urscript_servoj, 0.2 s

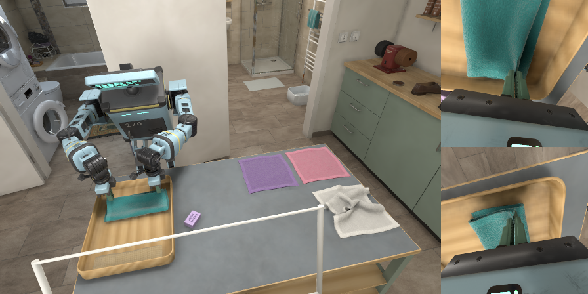R joints 123 11 -86 50 -89 99 -52, 648 -117 57, -8 -1 -100, -100 -2 8, 5. L joints 122 8 -83 48 88 -100 -49, 645 98 56, -8 1 -100, -100 -2 8, 4. Torso joints 337. Base. Camera 1517 269 910, -79 12 -60, 18 98 -4
servoj([2.1552, 0.1886, -1.4953, 0.8716, -1.5570, 1.7213, -0.9073]) # right
rq_move(244) # right
servoj([2.1316, 0.1427, -1.4409, 0.8440, 1.5378, -1.7408, -0.8515]) # left
rq_move(245) # left
set_torso([0.337])
set_base([0.000, 0.000, 0.0000])

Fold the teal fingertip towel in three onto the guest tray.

servoj([2.1664, 0.1546, -1.4881, 0.7904, -1.5215, 1.7898, -0.9468]) # right
rq_move(240) # right
servoj([2.1441, 0.1044, -1.4302, 0.7570, 1.5695, -1.8080, -0.8914]) # left
rq_move(240) # left
set_base([0.000, 0.000, -0.0002])
